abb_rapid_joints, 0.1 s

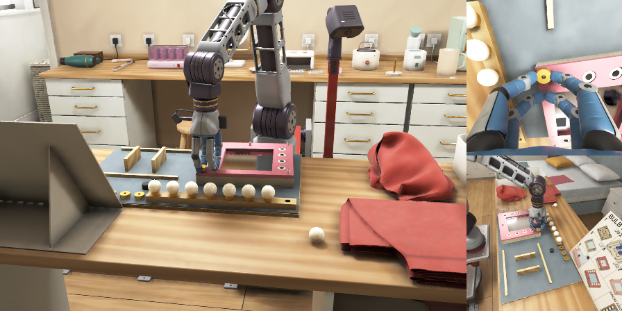R joints 18 10 110 0 60 166, 751 -145 867, 0 0 -100, -100 8 0, 18, tips 19 -17 147, 18 17 147, -18 7 143, -18 -7 143. Torso joints 180. Base. Camera 1786 86 1314, -92 -15 -37, -15 99 -2
MoveAbsJ [18.4,9.7,110.2,-0.2,60.2,166.1], vmax, fine, tool0;
g_MoveTo 18.2;
Set_thumb [18.5,-17.4,147.2];
Set_index [18.4,16.8,146.8];
Set_middle [-18.4,7.0,142.9];
Set_ring [-18.4,-6.6,142.7];
Set_torso [179.6];
Set_base [0.0,0.0,0.0];

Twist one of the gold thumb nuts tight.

MoveAbsJ [18.4,9.7,110.2,-0.2,60.2,165.2], vmax, fine, tool0;
g_MoveTo 3.9;
Set_thumb [18.5,-14.4,146.2];
Set_index [18.4,13.8,145.8];
Set_middle [-18.4,6.0,142.8];
Set_ring [-18.4,-5.6,142.7];
Set_base [0.0,-0.1,0.0];
